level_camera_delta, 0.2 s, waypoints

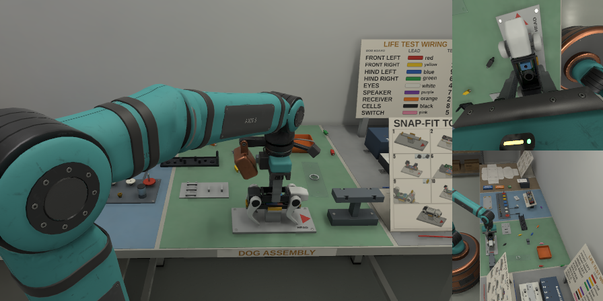R 128 516 712, 0 100 0, 3 0 -100, 41. Camera 616, 0 48 87, 100 0 0

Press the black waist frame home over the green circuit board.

R499514500500501501490
